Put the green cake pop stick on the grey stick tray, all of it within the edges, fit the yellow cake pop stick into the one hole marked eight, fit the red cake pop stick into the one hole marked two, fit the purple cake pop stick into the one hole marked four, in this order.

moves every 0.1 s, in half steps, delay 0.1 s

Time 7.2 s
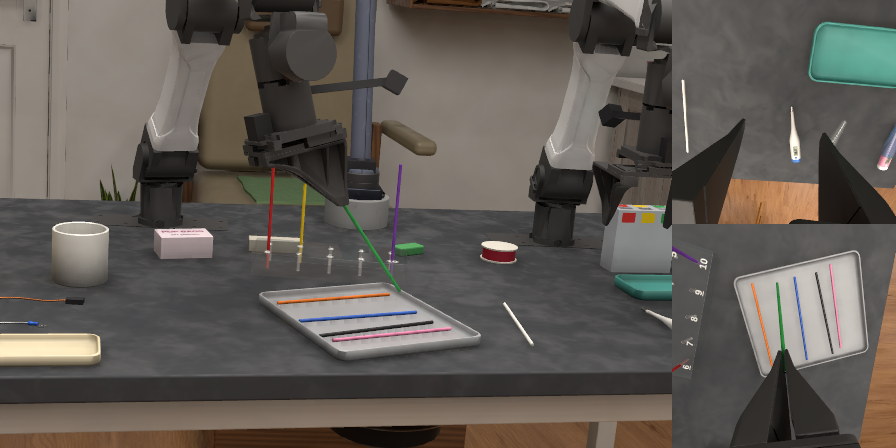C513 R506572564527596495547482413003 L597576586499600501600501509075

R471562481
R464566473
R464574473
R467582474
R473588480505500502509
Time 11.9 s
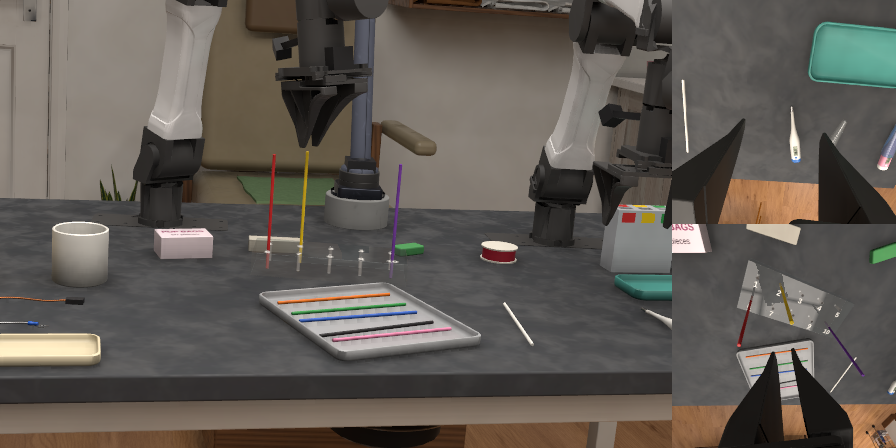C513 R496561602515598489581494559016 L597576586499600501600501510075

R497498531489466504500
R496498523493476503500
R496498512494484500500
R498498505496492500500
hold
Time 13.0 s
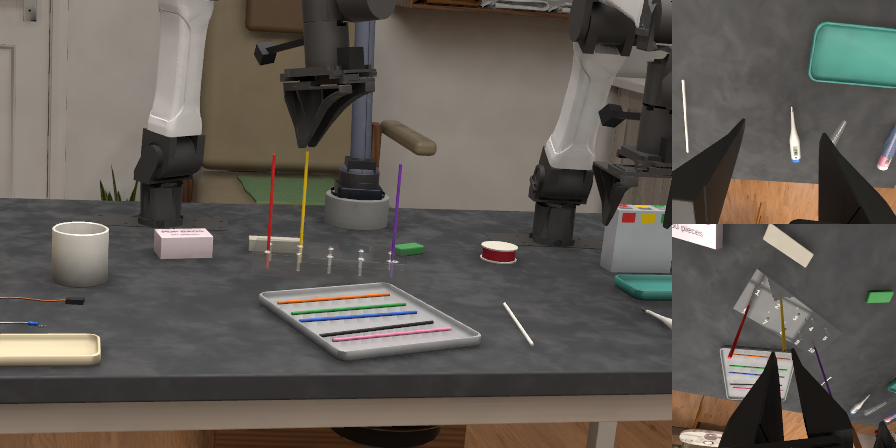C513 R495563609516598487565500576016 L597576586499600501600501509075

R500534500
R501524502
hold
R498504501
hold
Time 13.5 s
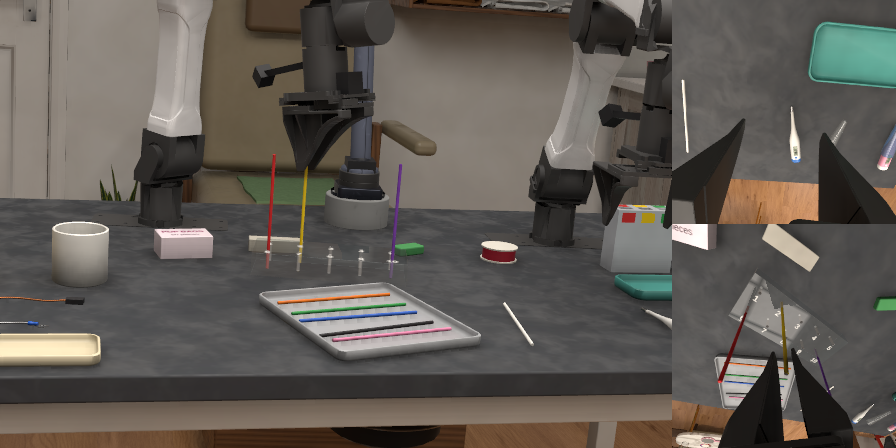C513 R496570609515598487564500577016 L597576586499600501600501509075

hold
R498498501497498499484
hold
hold
hold
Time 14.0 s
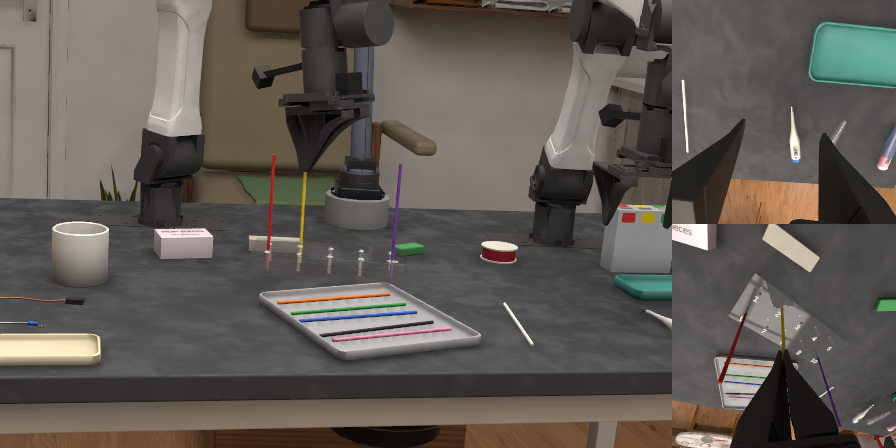C513 R495570609516598487564500577003 L597576586499600501600501509075

R500498500
hold
hold
R502480499498498501500
R502462499499498503500
R504444499
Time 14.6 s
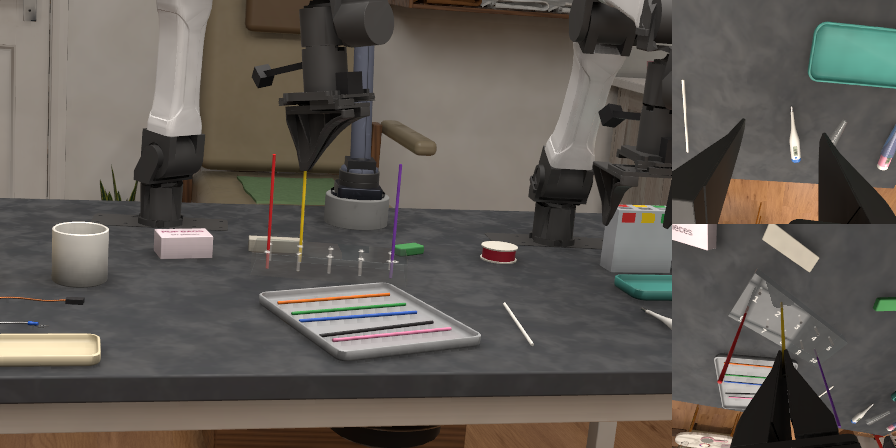C513 R495569609516598487564500577003 L597576586499600501600501509075

R506442493
R523458470501502502500
R542476446501506502500
R550492439
R540502447
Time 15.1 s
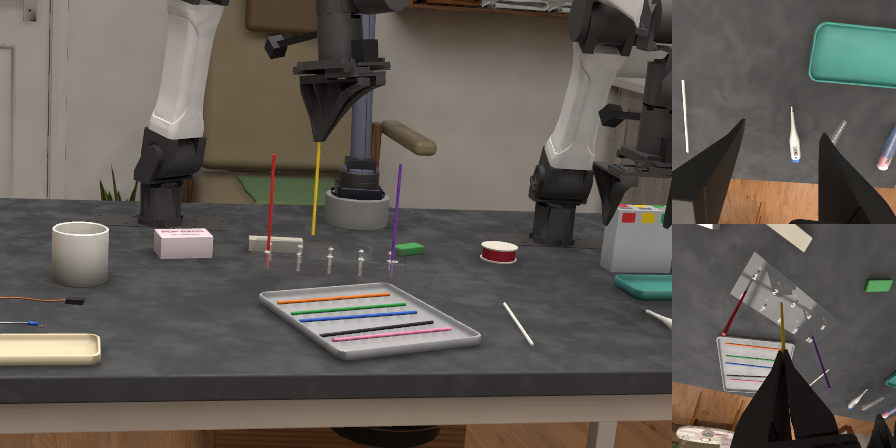C513 R500559603515598487565500576003 L597576586499600501600501509075

R523510466501504502500
R512518481
R503516490
R501510491497502499500
R498510494
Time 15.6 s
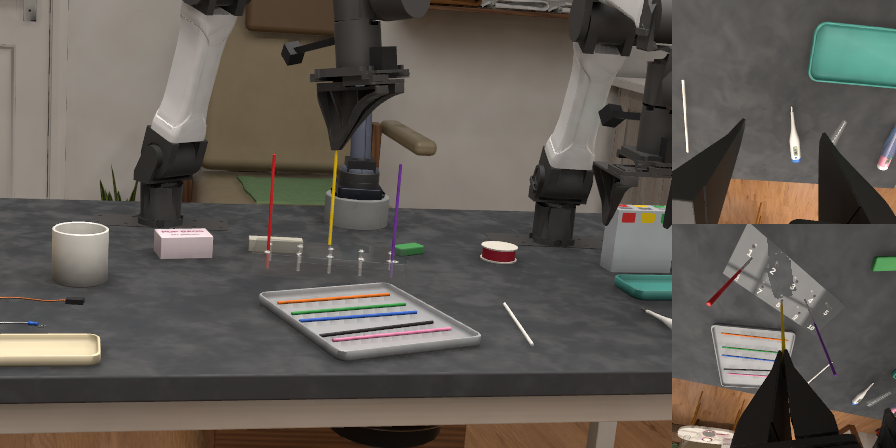C513 R505560598515598486566500576003 L597576586499600501600501509075

hold
hold
hold
R500508500500504500500
R505514502502506499500
R503514501
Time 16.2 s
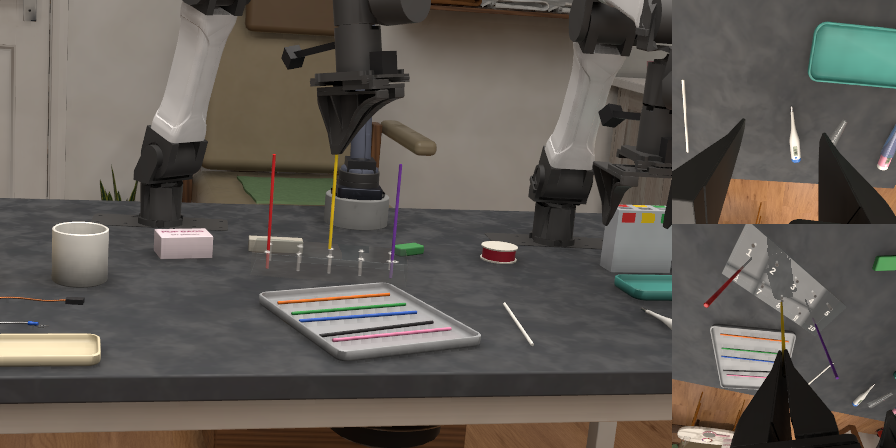C513 R505562598515598487566500575003 L597576586499600501600501509075

hold
hold
R501506502
hold
R500508500
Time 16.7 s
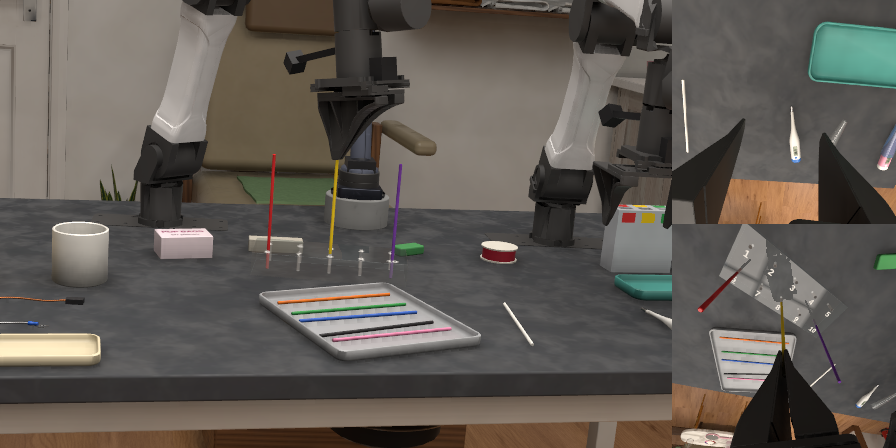C513 R505563598515598487567500574003 L597576586499600501600501509075

R500506500
R500506500
R501508502500502500500
R501510502
hold
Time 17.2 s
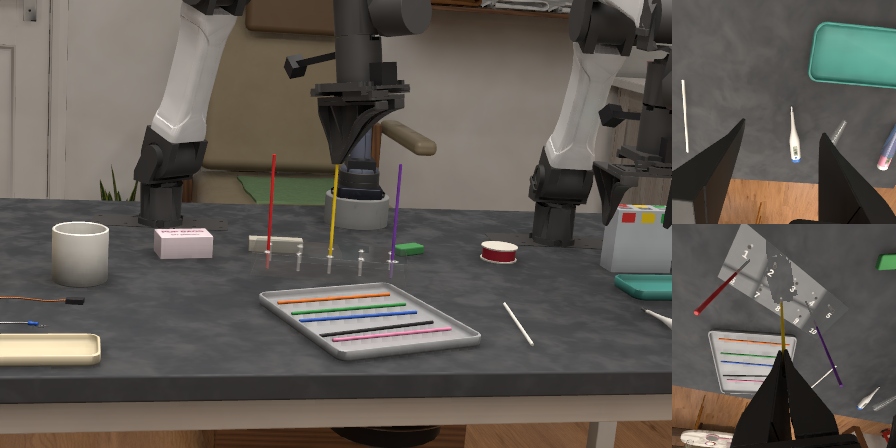C513 R505565598515598487567500574003 L597576586499600501600501509075

hold
hold
R499506503
R498510505497500499500
R498514505496500500500
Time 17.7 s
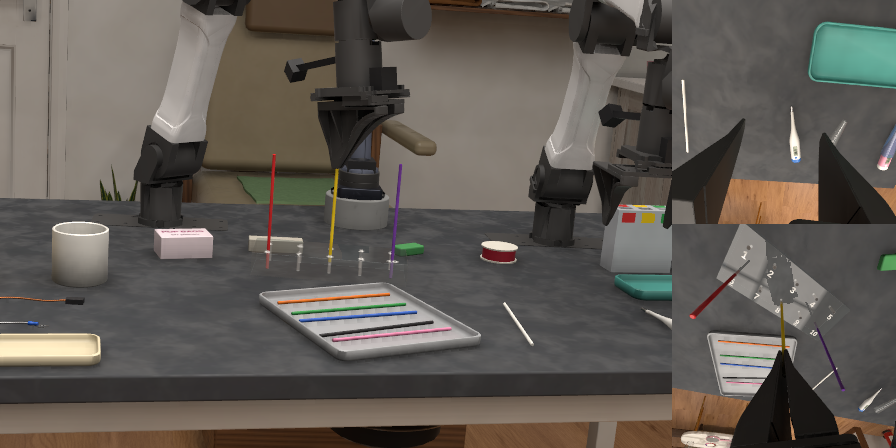C513 R505567598514598487567500574003 L597576586499600501600501509075

R498514507
R500512506
R500510504497500499500
R499506503
R499502503497500499513
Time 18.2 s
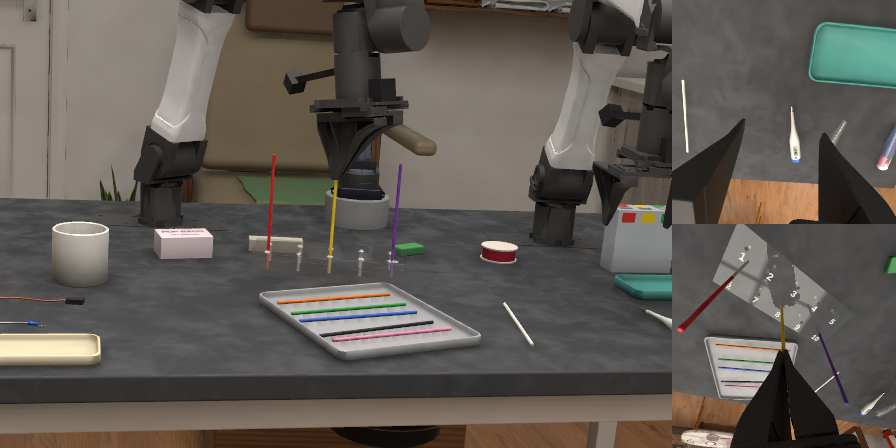C513 R505570599515598486567501574003 L597576586499600501600501509075

hold
hold
hold
hold
hold
hold
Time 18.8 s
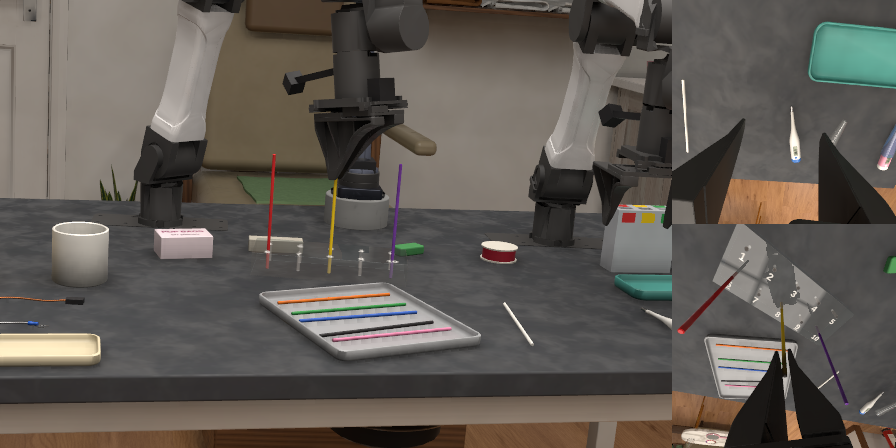C513 R505570599515598485567501574016 L597576586499600501600501509075

hold
hold
hold
hold
R500500500
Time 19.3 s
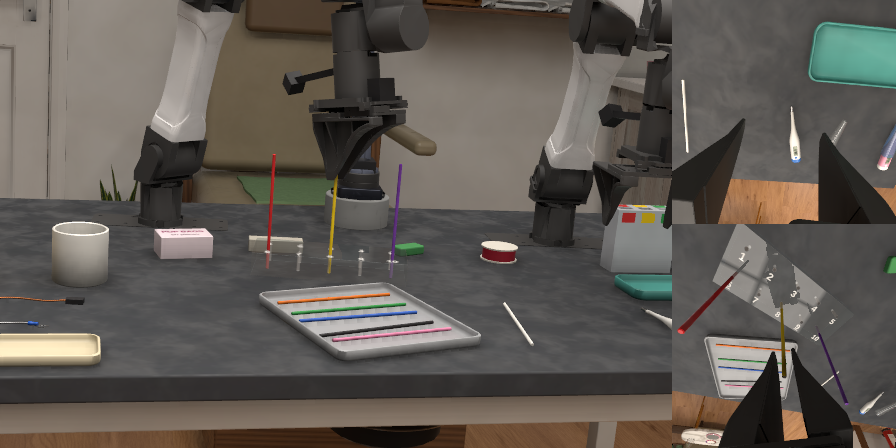C513 R505570599515598485567501574016 L597576586499600501600501509075

R500486500500500500500
R497468499501500502500
R488444496500500500500
R478432493499498496500
R449456496499496496500
R423480499501494497500
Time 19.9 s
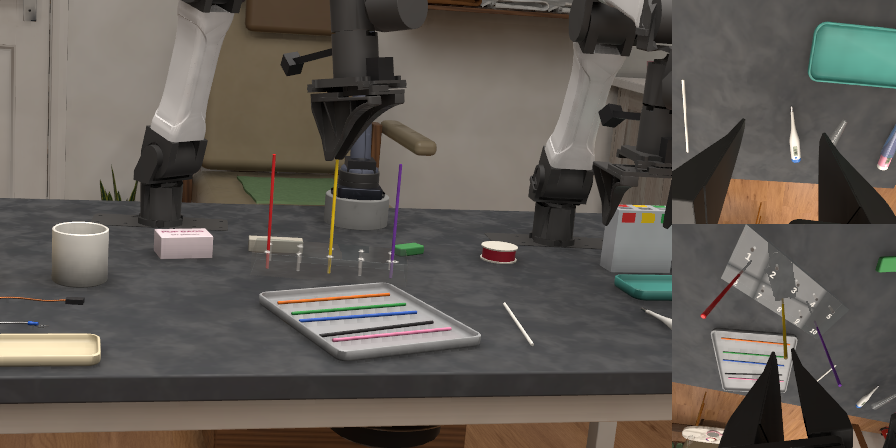C513 R504562599515598486567501574016 L597576586499600501600501509075

R412492503
R421496506501494497500
R441500507
R459502505
R475502503
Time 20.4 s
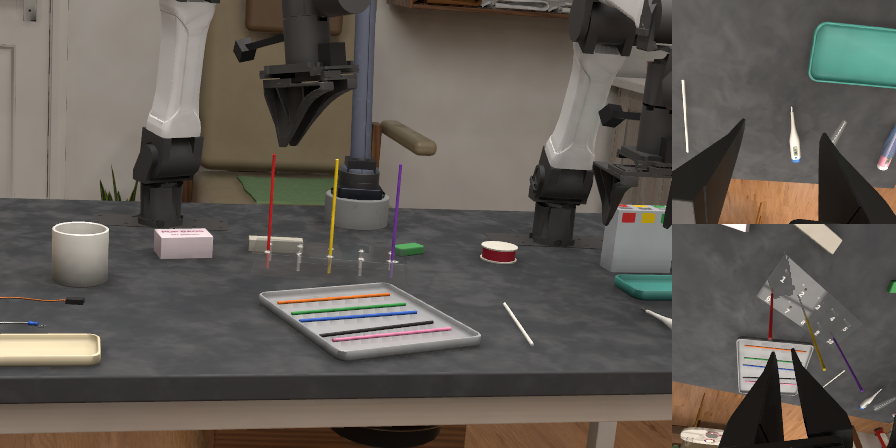C513 R488561599516598487564500577016 L597576586499600501600501509075

R488500502499498498500
R496498501
hold
R498500501
R497512497498500501500
R494526496496500501500
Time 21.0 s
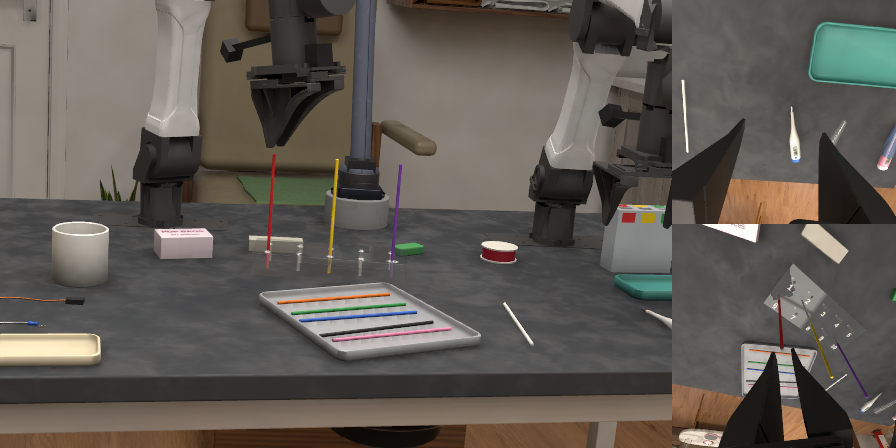C513 R485561599516598488564500577016 L597576586499600501600501509075

R493536494
R494538496496500501500
R495532498
R495524498
hold
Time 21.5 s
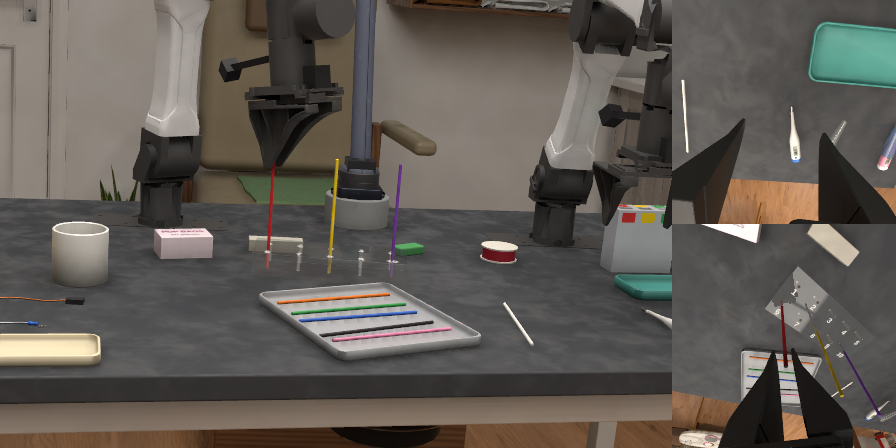C513 R484568598514598487564501577016 L597576586499600501600501509075

hold
hold
R496500500497500499484
hold
hold
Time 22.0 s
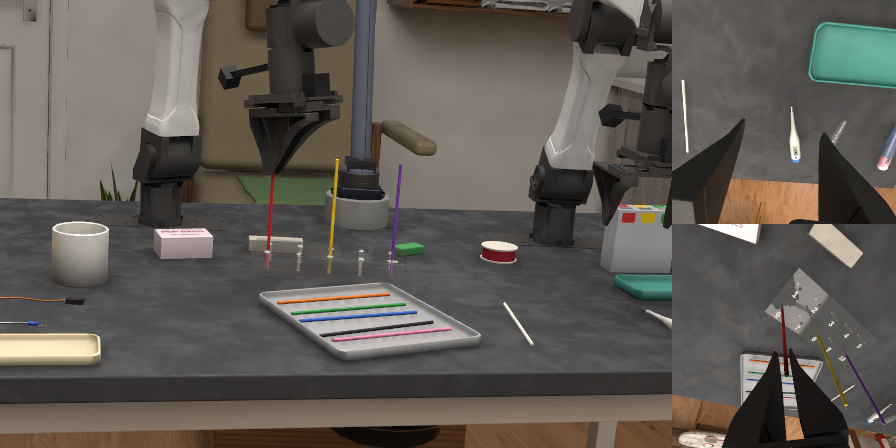C513 R484570598515598487564501577003 L597576586499600501600501509075

R495498498
hold
hold
hold
R494480496499500503500
R494462496
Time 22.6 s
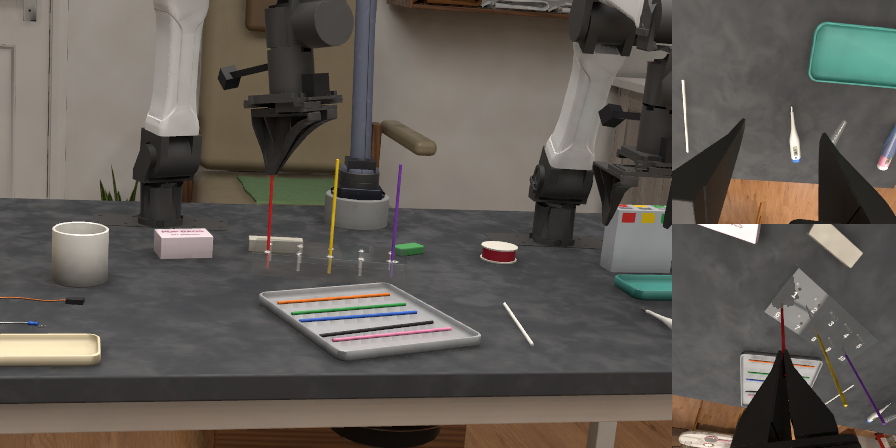C513 R484570598515598487564501577003 L597576586499600501600501509075

R494440496
R501436502501500502500
R526448524500500500500
R552466547500502500500
R562486556
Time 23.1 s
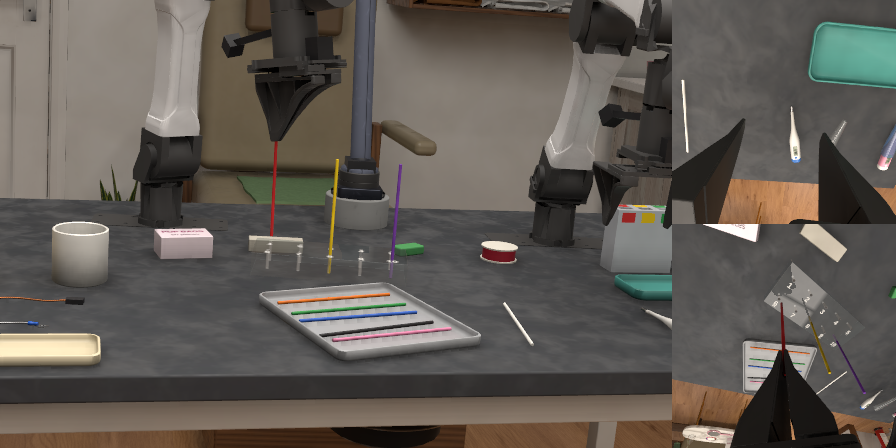C513 R487559601515598486564501577003 L597576586499600501600501509075

R554498546
R532508529
R516514515
R507518506
R500518504
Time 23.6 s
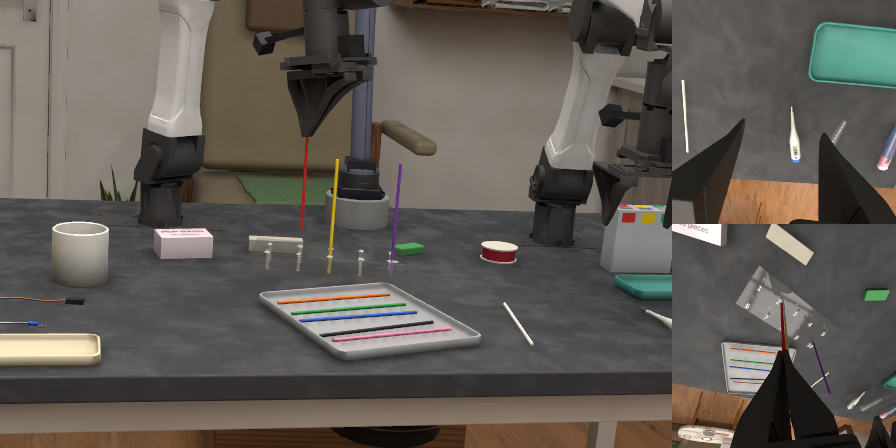C513 R495559608516598486564500577003 L597576586499600500600501510075

R497512503498502501500
hold
hold
hold
R502506499499504498500
R504514499500506500500
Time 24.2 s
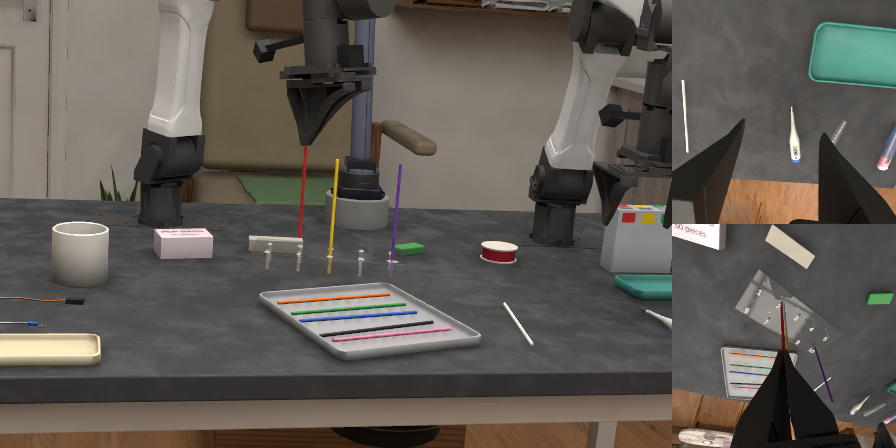C513 R495561609515598487564500576003 L597576586499600501600501509075

R504514499500506500500
R504510499
R502510499500502500500
R500510500
R501510502
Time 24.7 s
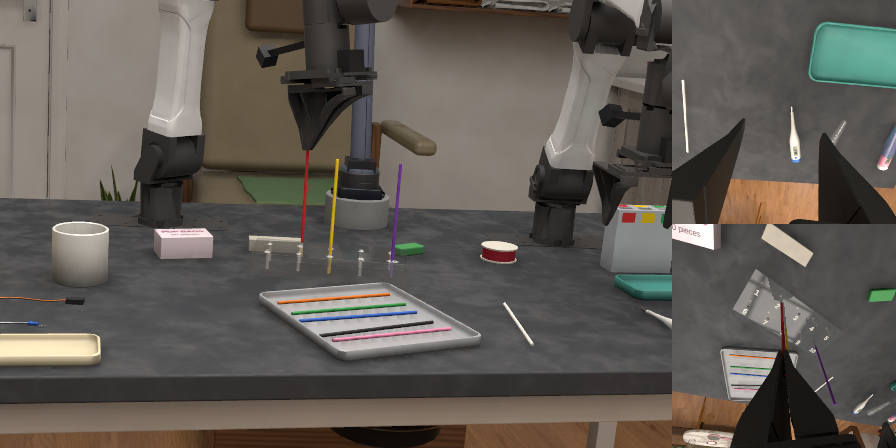C513 R496563608515598487566500575003 L597576586499600501600501510075

R500510500
R500510500
R503510501
R501512502
R500512500
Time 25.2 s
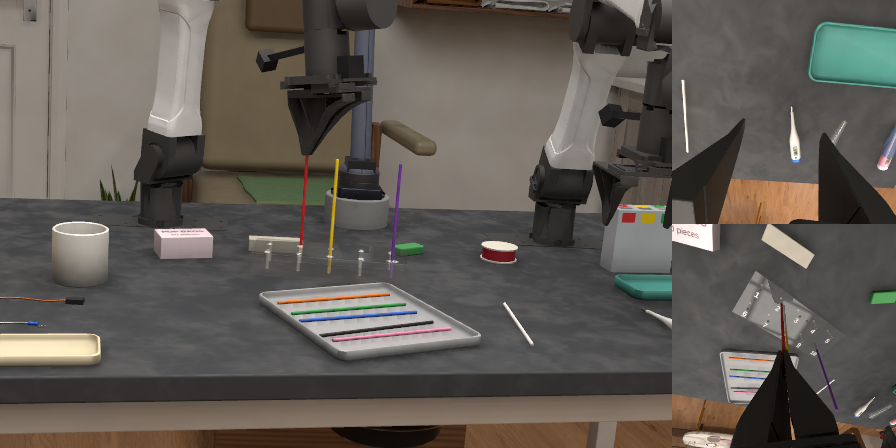C513 R496565609515598487566500575003 L597576586499600501600501509075

R500510500500500500500
hold
hold
R500506500497500499500
R498512501
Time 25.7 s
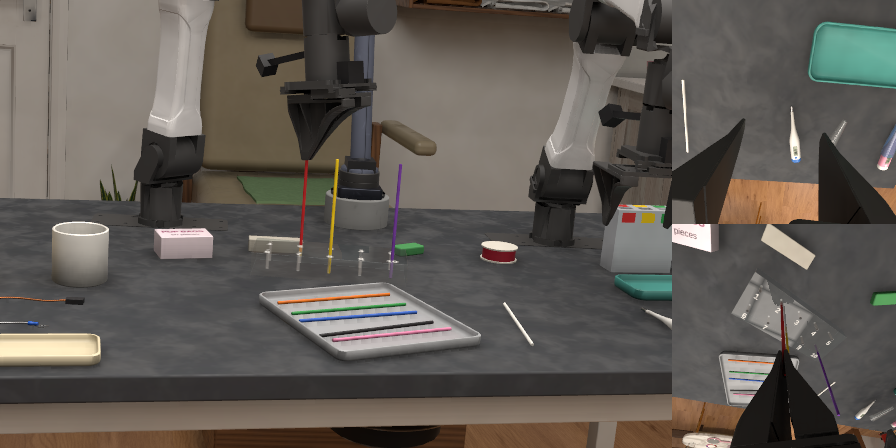C513 R496566609514598487567500575003 L597576586499600501600501509075

R499516503495502498500
R499518503
R499516503
R501512502497500499500
hold
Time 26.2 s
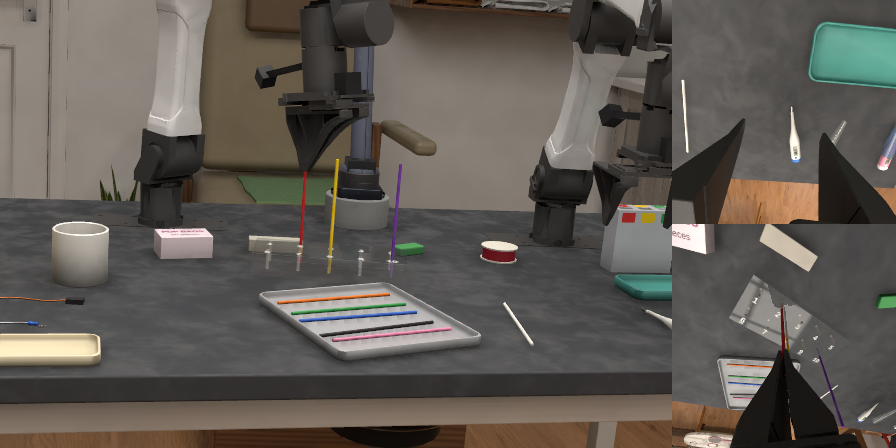C513 R495570609515598486567500574003 L597576586499600501600501509075

R500506500497500499513
hold
hold
hold
R500502500
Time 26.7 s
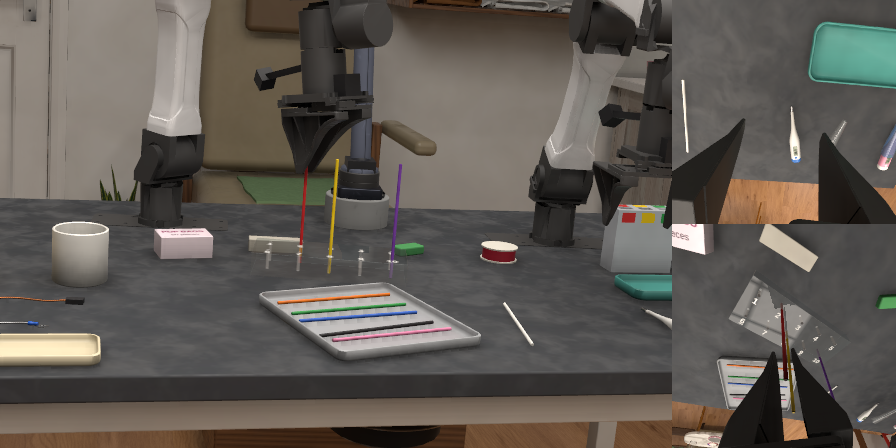C513 R495570609515598486567500574016 L597576586499600501600501509075

hold
hold
hold
R500480500498500501500
R502458499
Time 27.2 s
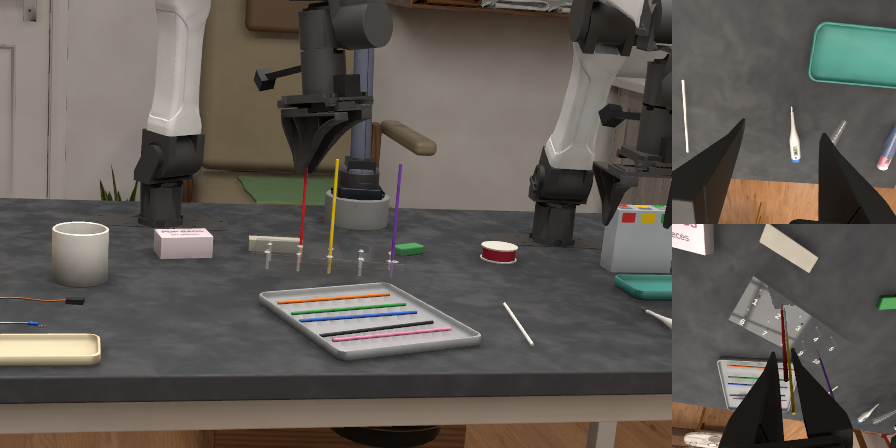C513 R495571609515598486567500574016 L597576586499600501600501509075

R508430499498504501500
R521418494497508499500
R548438486497520499500
R577470477497534497500
R597498468494544496500
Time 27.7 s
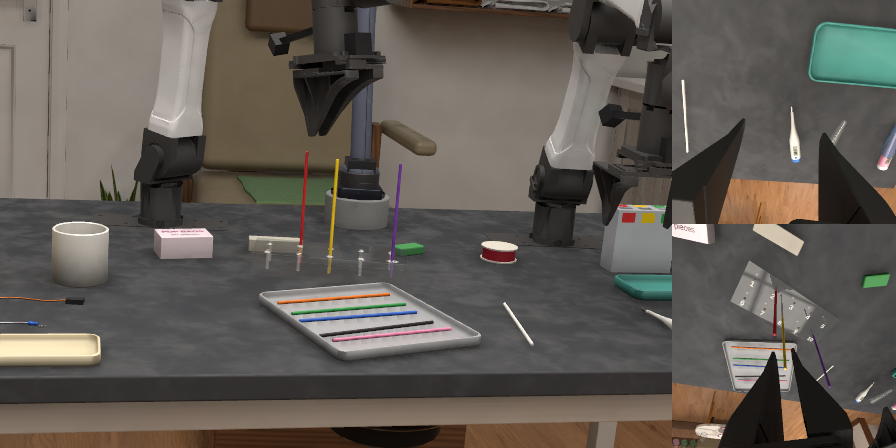C513 R500557608515597483572501569016 L597576586499600501600501509075

R606508464493546494500
R601512466493544494500
R593514469494542496500
R573516477497534497500
R554514484497524499500
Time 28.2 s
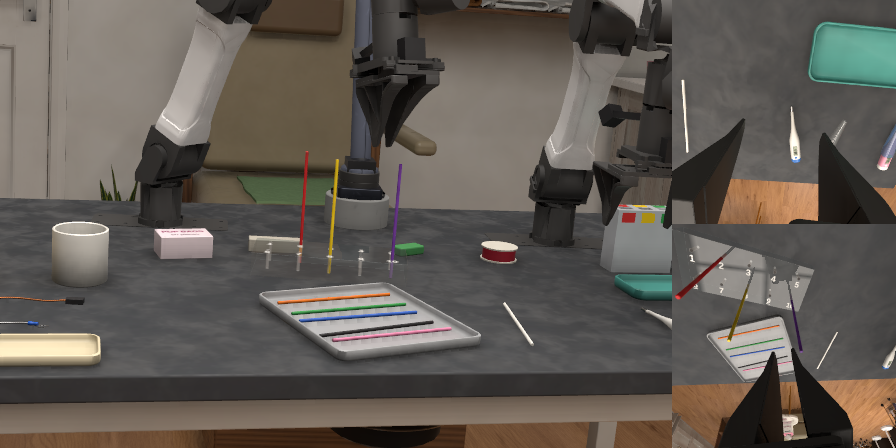C513 R521559601513596474591499543016 L597576586499600501600501509075

R531510491
R516506496499506503500
hold
hold
R500512494500502500500
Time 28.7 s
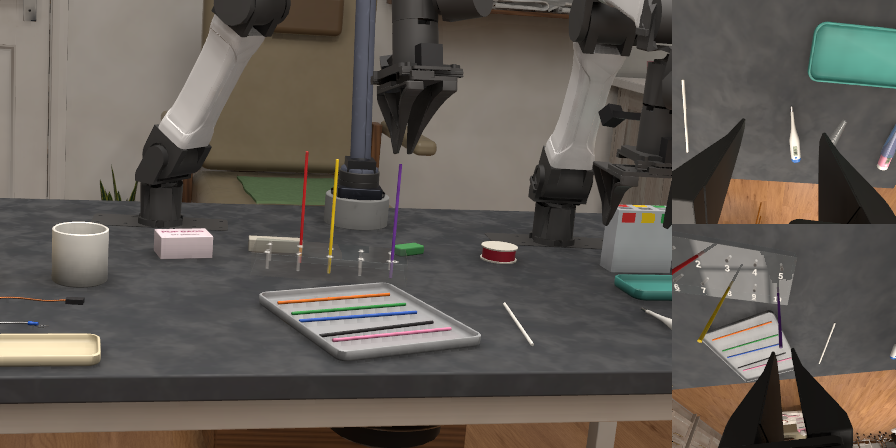C513 R526560599512595473593499535016 L597576586499600501600501509075

R496524491501502497500
R495540493
R492544496
R494532496
R494518496
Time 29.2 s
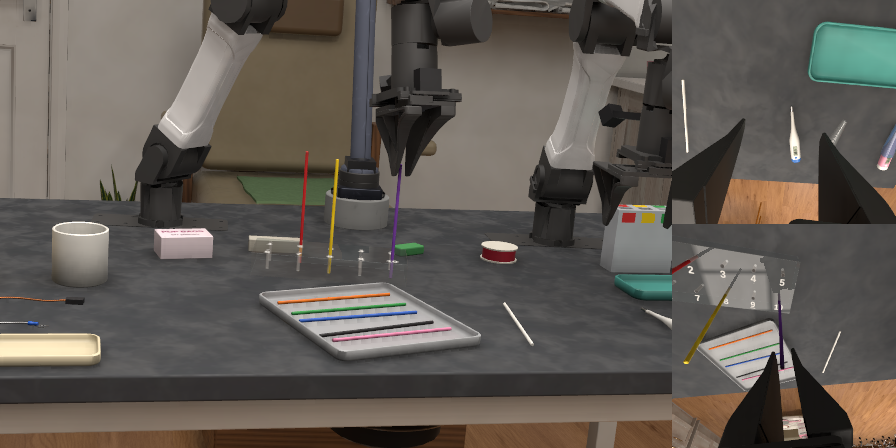C513 R526568598511596474594499535016 L597576586499600501600501509075

R497506497
R497500499
hold
hold
R497492499499498496484
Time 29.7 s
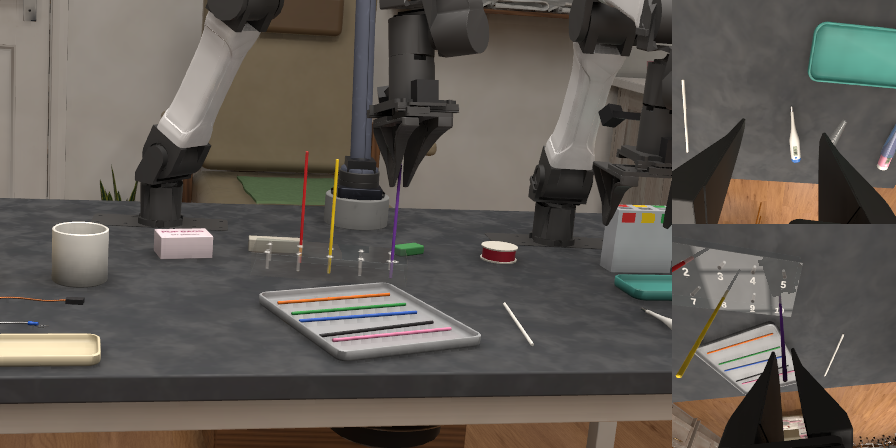C513 R525570598511596473594498534016 L597576586499600501600501509075

hold
hold
R498494501499500498500
hold
hold
R500480500500500500500
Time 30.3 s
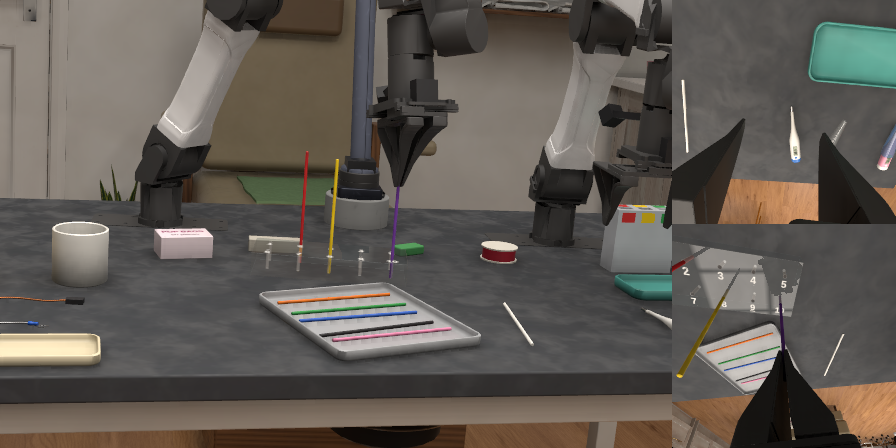C513 R525570598512596473594498535003 L597576586499600501600501509075

R502466499
R501446497503500501500
R496442501
R480458527500496500500
R458478554500494500500
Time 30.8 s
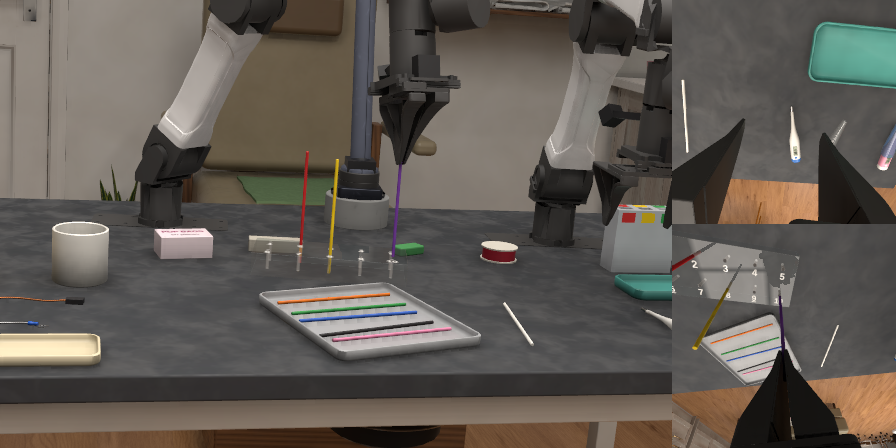C513 R525562598512596473594498535003 L597576586499600501600501510075

R449492562500494500500
R455490557499494498500
R471494537
R482500522
R491506510
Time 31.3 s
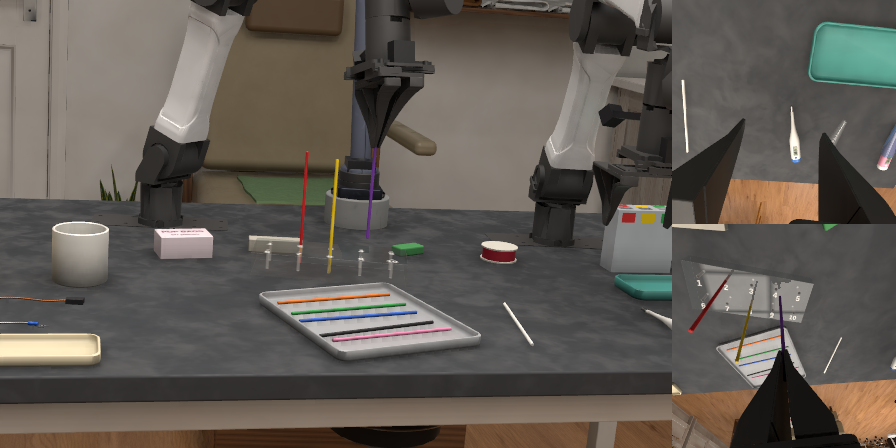C513 R517560608512596474592498538003 L597576586499600500600501509075

R496508506
R500504504
hold
hold
R501506497497498499500
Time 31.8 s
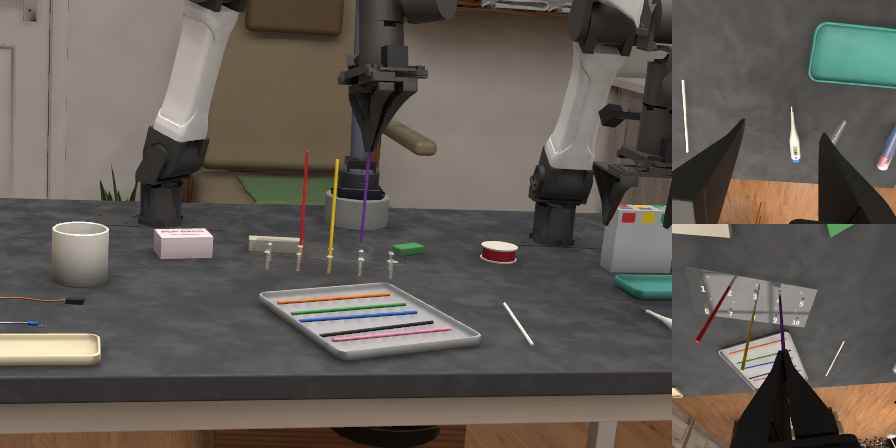C513 R516561609512596474592498538003 L597576586499600501600501509075

R500514494498496501500
R500512496
R499508498
R499506498
R498508501
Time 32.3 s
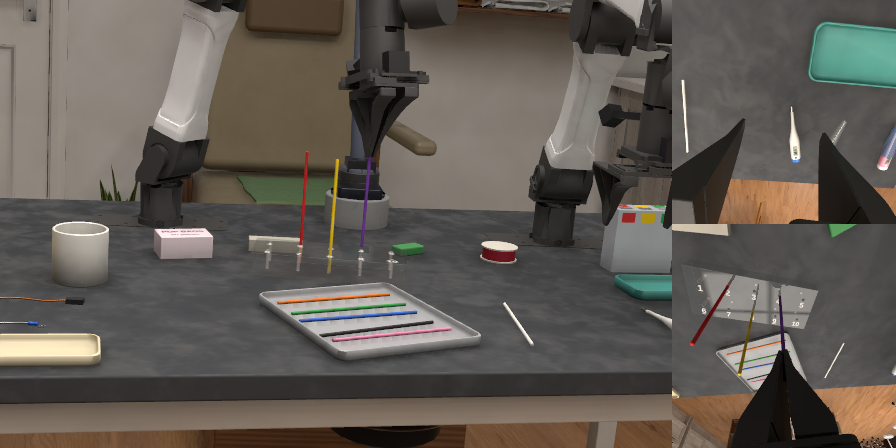C513 R516563608512596474592499540003 L597576586499600501600501509075

hold
R497504499498498501500
R497504499
R497504499
R498508501
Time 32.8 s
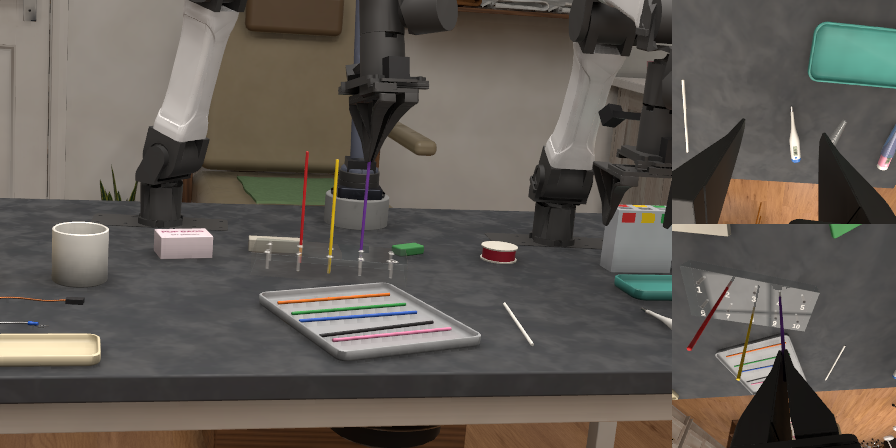C513 R516565608512596474592499540003 L597576586499600501600501509075

R497508499500500500500
hold
R498502501
hold
hold
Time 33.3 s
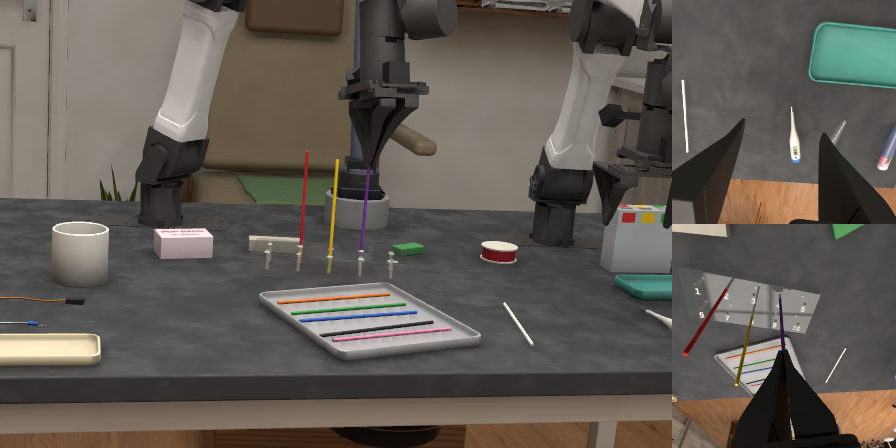C513 R516566608512596475592499540003 L597576586499600501600501509075

R496508501497500499500
R495514504495500498500
R494518502494500496500
R496514501
R497508499
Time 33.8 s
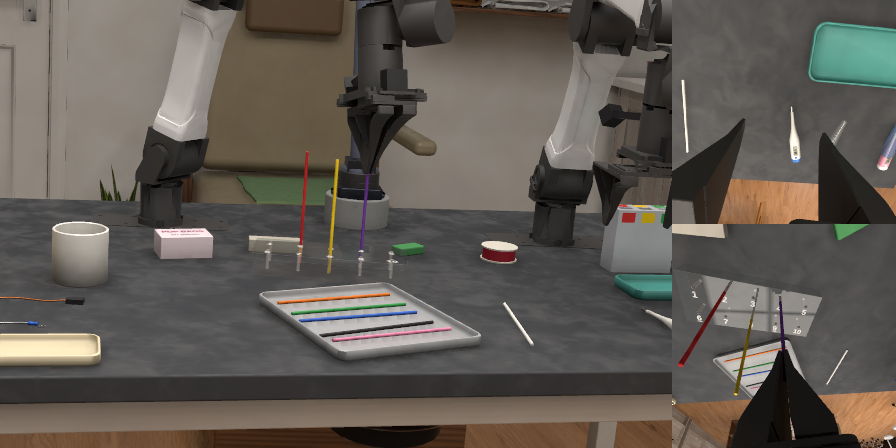C513 R516569609513596474592499540003 L597576586499600501600501510075

R497502499497500499513
hold
hold
hold
hold
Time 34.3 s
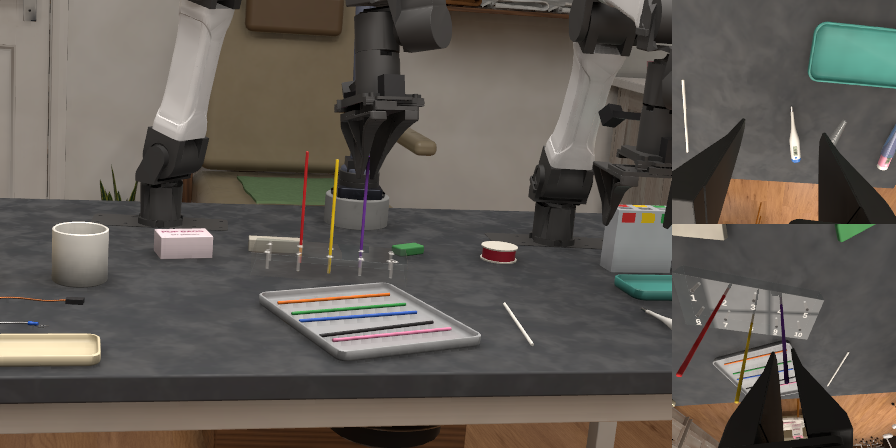C513 R515570609513596474592499540016 L597576586499600501600501509075

hold
hold
R499496498
R499482498498500501500
R500466500
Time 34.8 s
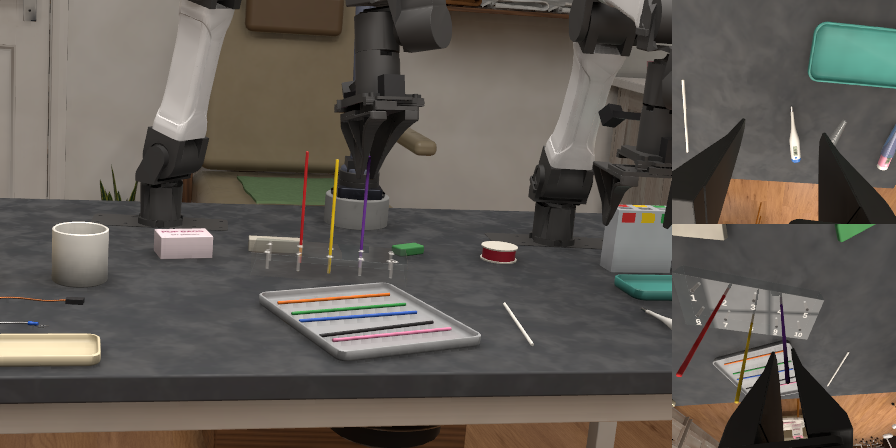C513 R515570609513596474592499540016 L597576586499600501600501510075

R496436506
R490420514497502497510
R463432531497502499500
R433448544498500501516
R422454542498500501500
